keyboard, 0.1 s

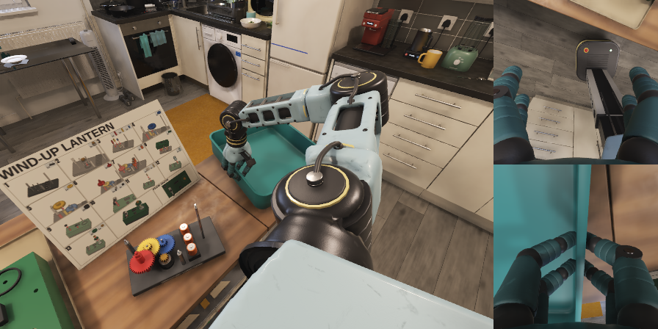R -29 559 534, 0 100 1, -84 0 -54, 0, tips 19 -4 130, 19 8 130, -19 8 130, -19 -5 130. L -347 275 -172, 0 100 0, 42 0 91, 112, tips 19 66 131, 19 -66 131, -19 -66 131, -19 66 131. Base. Head -65 44. Camera 619, 0 70 72, 100 0 0

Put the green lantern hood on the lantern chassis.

R> a1 s9 q2
